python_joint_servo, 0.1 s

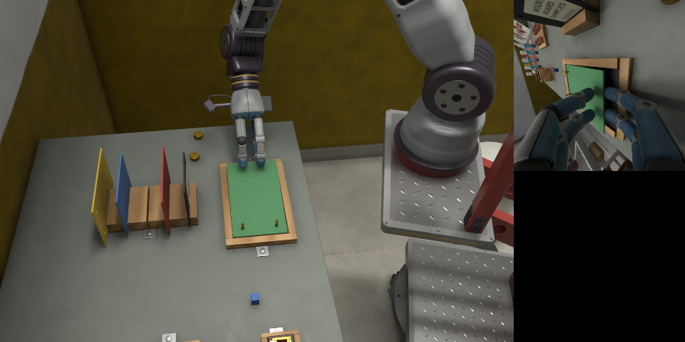R joints 8 35 126 53 59 21, 664 120 899, -22 72 -66, 19 -63 -75, 14, tips 18 -14 146, 18 15 147, -18 15 147, -18 -15 147. Torso joints 401. Base. Camera 518 815 1660, 13 -66 -74, -98 -19 0
arm.servo_j([0.137, 0.607, 2.193, 0.918, 1.024, 0.364])
arm.gripper.move(0.014)
arm.move_thumb(0.018, -0.014, 0.146)
arm.move_index(0.018, 0.015, 0.147)
arm.move_middle(-0.018, 0.015, 0.147)
arm.move_ring(-0.018, -0.015, 0.147)
torso.move(0.401)
base.move(0.000, 0.000, 0.000)

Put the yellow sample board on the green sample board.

arm.servo_j([0.154, 0.612, 2.183, 0.901, 1.032, 0.365])
arm.gripper.move(0.013)
arm.move_index(0.018, 0.016, 0.147)
arm.move_middle(-0.018, 0.016, 0.146)
arm.move_ring(-0.018, -0.015, 0.146)
